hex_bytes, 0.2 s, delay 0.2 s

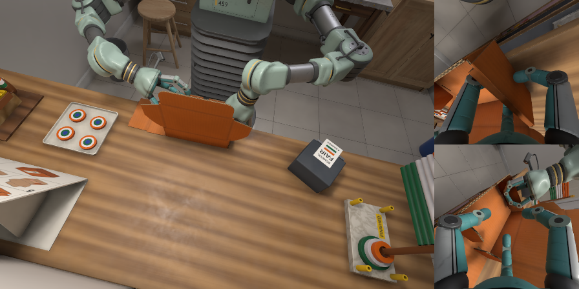R -56 537 458, 89 40 -20, 5 -53 -85, 60, tips 0 -38 144, 33 19 144, -33 19 144. L 103 614 418, -21 98 -1, 96 20 -21, 5, tips 0 21 132, 3 0 133, -7 -1 133. Base. Camera 633, 9 87 49, 99 -11 0

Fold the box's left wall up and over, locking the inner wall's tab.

85580888A81380F792867800800800800800800800800800800800800800800800FBC80081180F8107F48117F37FF80E800800800
